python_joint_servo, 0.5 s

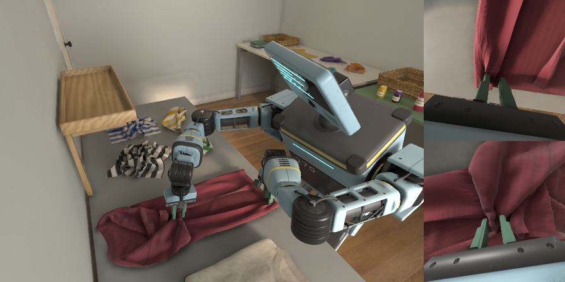R joints 114 37 -89 87 78 -83 -27, 602 -213 839, 14 -2 -99, 97 -21 14, 24. L joints 119 -8 -99 116 86 -82 116, 249 -93 833, -1 -1 -100, -14 -99 1, 20. Torso joints 362. Base. Camera 845 396 1611, -45 -70 -56, -84 54 0
right.servo_j([1.996, 0.642, -1.560, 1.525, 1.368, -1.442, -0.463])
right.gripper.move(0.024)
left.servo_j([2.078, -0.137, -1.724, 2.021, 1.493, -1.435, 2.027])
left.gripper.move(0.020)
torso.move(0.362)
base.move(0.000, 0.000, 0.000)

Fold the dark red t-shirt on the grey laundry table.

right.servo_j([2.053, 0.698, -1.517, 1.579, 1.414, -1.520, -0.479])
right.gripper.move(0.027)
left.servo_j([2.112, -0.143, -1.653, 1.976, 1.557, -1.479, 1.974])
left.gripper.move(0.027)
